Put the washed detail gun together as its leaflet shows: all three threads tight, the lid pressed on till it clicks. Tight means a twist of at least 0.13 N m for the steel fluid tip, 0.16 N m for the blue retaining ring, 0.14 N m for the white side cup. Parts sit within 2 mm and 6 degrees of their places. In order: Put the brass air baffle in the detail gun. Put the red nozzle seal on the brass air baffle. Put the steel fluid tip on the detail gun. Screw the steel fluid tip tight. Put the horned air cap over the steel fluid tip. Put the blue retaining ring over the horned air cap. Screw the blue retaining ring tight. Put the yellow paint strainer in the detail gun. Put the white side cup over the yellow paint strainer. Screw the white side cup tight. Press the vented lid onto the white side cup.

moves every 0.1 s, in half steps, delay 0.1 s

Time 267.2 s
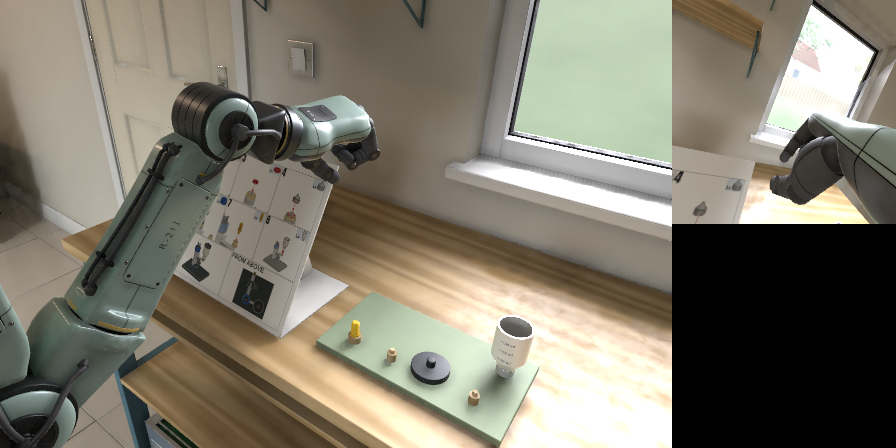C529 R505574414525582551577451541014t519533649i520579650m508552590r487548580e422600326

R524576428497514520500
R521582435495514521500
R516590444495512521500
R510596453498512521500
R507602465498512521500
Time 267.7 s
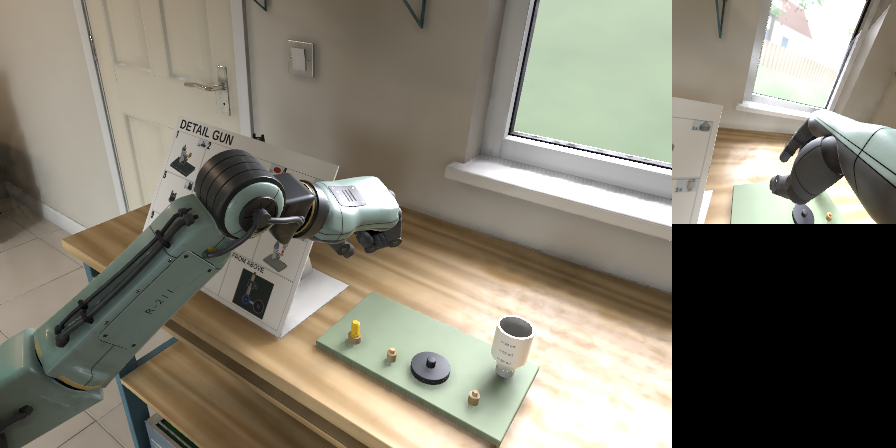C529 R510596395514587547589468533014t519533649i520579650m508552590r487548580e411600320

R503600478498512521500
R500588493498514524500
R501570504499514526500
R502546506498512521500
R502522506499508516500
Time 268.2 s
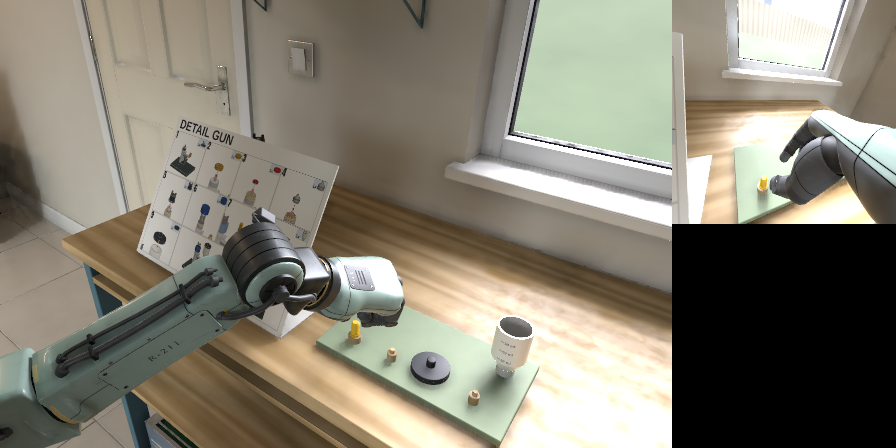C529 R511623390498589546597491521014t519533649i520579650m508552590r487548580e408599319

R500508503499504508500
hold
hold
R501498502500500500500
hold
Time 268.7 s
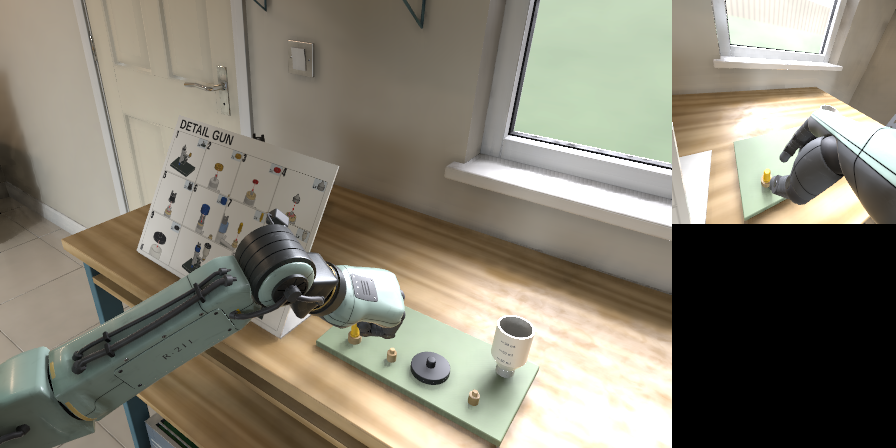C529 R510624391494589546598497518014t519533649i520579650m508552590r487548580e410600320

hold
hold
R499516508
R497532520
R498534521
R499528516
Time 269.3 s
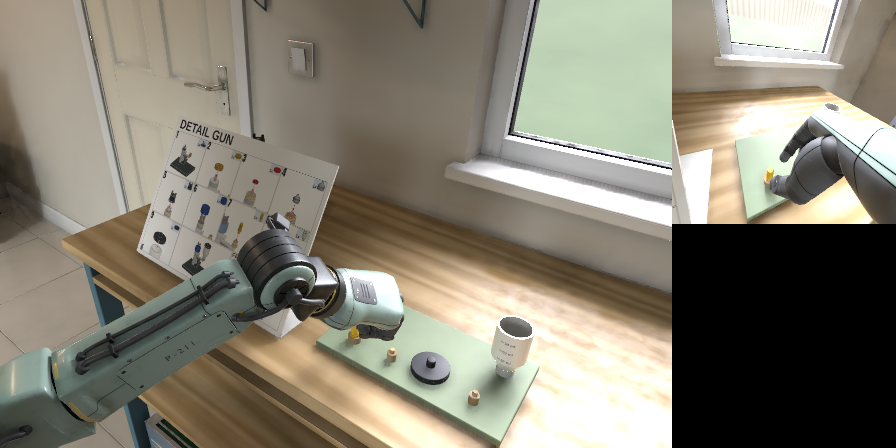C529 R510629394494589546598497519014t519533649i520579650m508552590r487548580e410600319

R498526514
R497524512
R499514508
hold
hold
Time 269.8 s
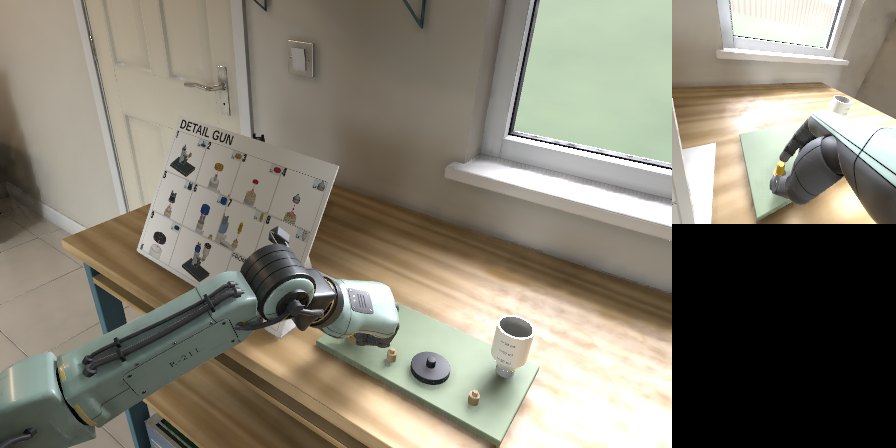C529 R510634397494589546598497519014t519533649i520579650m508552590r487548580e410600319

Rt500504500i500496500
Rt500507500i501493500
Rt500507500i501493500
Rt500506500i501493500
Rt500506500i501493500
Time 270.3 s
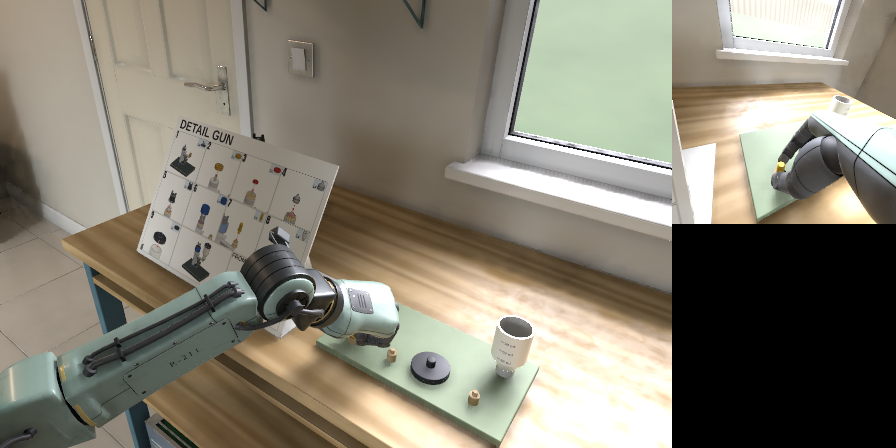C529 R510634397494589546598497518004t519540649i521572651m508552590r487548580e410600319

Rt500506500i501493500
Rt500504498i500496498r500500499
Rt501507497i501492497m500500497r500500497
Rt501511496i502489496m500499496r500500496
Rr500500496
